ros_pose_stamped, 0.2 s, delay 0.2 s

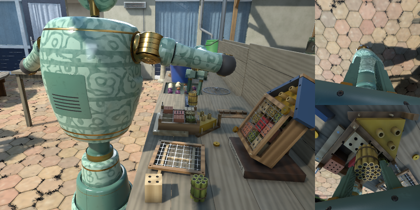R 398 -354 187, -24 5 -97, -29 -96 2, 50. L 343 330 161, 0 -1 -100, 54 -84 0, 29. Base. Camera -720 -554 514, 88 32 -34, 35 -94 1
right_pose: {position: {x: 0.3979, y: -0.3543, z: 0.1868}, orientation: {x: -0.982, y: 0.145, z: 0.124, w: 0.009}}
right_gripper: {position: 0.0500}
left_pose: {position: {x: 0.3433, y: 0.3300, z: 0.1614}, orientation: {x: 0.960, y: 0.279, z: -0.002, w: 0.003}}
left_gripper: {position: 0.0292}
base: {forward: 0.0000, left: 0.0000, turn_left: 0.000}

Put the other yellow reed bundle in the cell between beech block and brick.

right_pose: {position: {x: 0.4056, y: -0.2827, z: 0.1867}, orientation: {x: -0.960, y: 0.252, z: 0.120, w: 0.028}}
right_gripper: {position: 0.0422}
left_pose: {position: {x: 0.3433, y: 0.3300, z: 0.1615}, orientation: {x: 0.960, y: 0.279, z: -0.002, w: 0.003}}
